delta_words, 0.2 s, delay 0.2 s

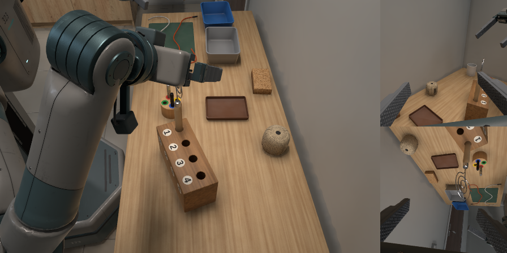R -18 358 433, 34 64 69, -92 7 39, 128. L -74 402 773, 66 19 -73, -70 -19 -68, 128. Camera 738, -1 78 63, 100 1 0

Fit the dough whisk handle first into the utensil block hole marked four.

R left 5 down 11 away 31 tipnear 16 ccw 13 tipleft 1 L right 0 tipaway 0
